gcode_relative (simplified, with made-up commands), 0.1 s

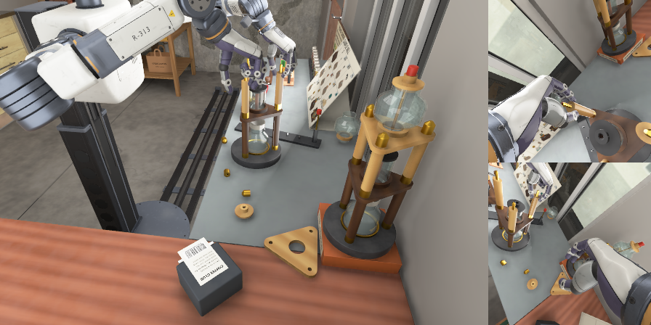R 549 -270 424, 0 1 -100, 82 57 1, 45, tips 15 17 124, 24 77 126, 7 76 126, -10 40 66, -22 39 59. L 634 45 339, 1 1 -100, -97 26 -1, 17, tips 15 -29 124, 23 -60 125, 6 -62 125, -10 -43 56, -22 -41 51. Base. Camera 648 -932 710, -11 78 -61, 99 14 0

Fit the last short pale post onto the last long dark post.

T1 G91 G1 X0.0 Y0.0 Z0.0 A0.0 B0.0 C0.0 S44.4
T2 G91 G1 X-0.4 Y-0.4 Z0.1 A0.3 B0.1 C0.0 S2.5
T2 M100 (thumb) -0.7 6.5 2.0
T2 M100 (index) 0.7 -3.1 1.0
T2 M100 (middle) 0.1 -2.9 1.4
